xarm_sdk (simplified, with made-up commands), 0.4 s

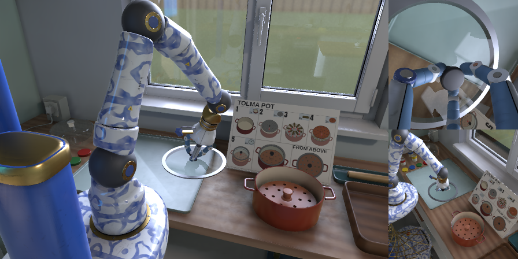R 398 -97 163, 16 37 -91, 98 8 21, 23, tips 0 -20 146, 17 10 146, -17 10 146. Base. Camera -427 -357 702, 85 27 -45, 30 -95 1
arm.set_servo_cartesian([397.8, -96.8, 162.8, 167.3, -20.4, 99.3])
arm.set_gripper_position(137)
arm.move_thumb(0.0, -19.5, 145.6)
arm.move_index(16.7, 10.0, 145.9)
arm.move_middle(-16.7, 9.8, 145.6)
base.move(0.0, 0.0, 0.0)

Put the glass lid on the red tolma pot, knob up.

arm.set_servo_cartesian([401.3, -197.5, 161.0, 167.1, -19.9, 94.8])
arm.set_gripper_position(48)
arm.move_thumb(0.0, -12.6, 142.7)
arm.move_index(7.3, 3.7, 141.4)
arm.move_middle(-6.0, 4.5, 140.6)
